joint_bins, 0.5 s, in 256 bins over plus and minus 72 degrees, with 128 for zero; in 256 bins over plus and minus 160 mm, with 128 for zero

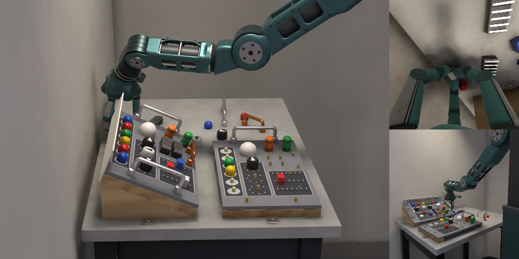R joints -15 45 48 -33 -62 -119, 678 110 880, 12 5 -99, -81 58 -7, 13, tips 0 -18 152, 7 4 148, -16 9 152. Torso joints 706. Base. Camera -84 1463 1546, 34 -85 -40, -93 -38 1

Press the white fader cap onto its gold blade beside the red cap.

127 104 187 130 94 116 0 128 128 129 128 128 129 127 128 128 128 128 128 128
